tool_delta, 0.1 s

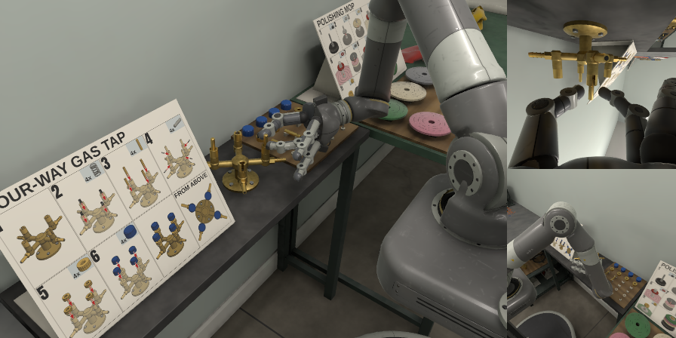R 39 609 909, -91 15 -38, 38 0 -92, 24, tips 0 -25 176, 30 122 159, 0 23 178, -30 124 157. Base. Camera 727, 0 61 79, 100 0 0

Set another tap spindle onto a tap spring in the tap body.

R497500501500511501505t500497500i500503497m500503500r500500500 B500500500
